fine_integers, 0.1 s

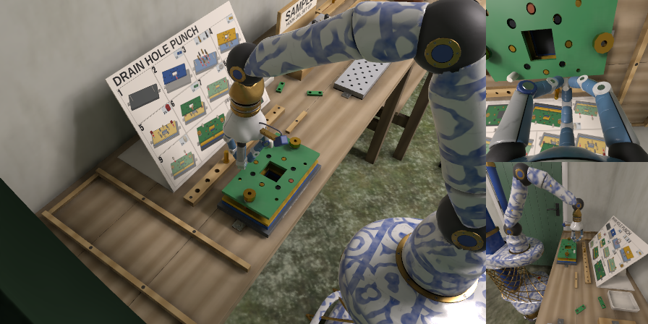R 505 48 90, 0 0 -100, 56 83 0, 9, tips 0 -14 146, 10 5 146, -11 6 146. Base. Camera 166 562 768, 37 -56 -75, -82 -57 2
50467,4799,8983,9240,29991,-20,907,0,-1434,14569,969,549,14567,-1062,587,14601,0,0,0

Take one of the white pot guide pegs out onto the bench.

51770,-15,9274,10509,29571,-30,0,0,-776,14308,86,6,14069,-147,76,14108,11,9,-1
